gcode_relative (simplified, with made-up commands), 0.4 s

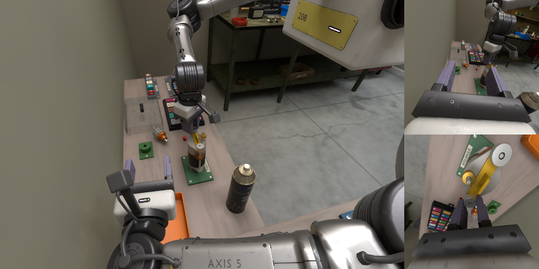R 437 -3 169, 0 0 -100, 78 63 0, 21. L 572 210 268, -12 -99 0, -99 12 0, 62. Base. Camera 542 468 591, -21 -69 -69, -96 27 3

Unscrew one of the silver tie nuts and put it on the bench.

T1 G91 G1 X2.0 Y2.2 Z-0.9 A0.0 B0.0 C14.3 S36.2
